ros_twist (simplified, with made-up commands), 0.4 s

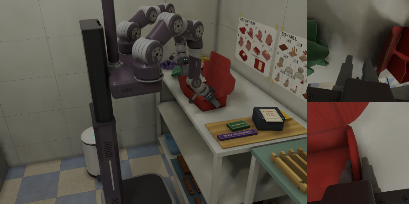R 491 -36 32, 66 3 -75, 4 -100 0, 19. L 454 345 63, 0 -38 -93, 5 -92 38, 23. Base. Camera -213 -1230 768, 24 85 -47, 96 -29 -3

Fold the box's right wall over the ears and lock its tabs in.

right_twist: {linear: {x: 0.000, y: -0.001, z: 0.000}, angular: {x: 0.00, y: 0.00, z: 0.00}}
right_gripper: {position: 0.019}
left_twist: {linear: {x: 0.001, y: -0.002, z: -0.002}, angular: {x: -0.01, y: -0.01, z: 0.01}}
left_gripper: {position: 0.020}
cmd_vel: {linear: {x: 0.000, y: 0.000}, angular: {z: 0.000}}
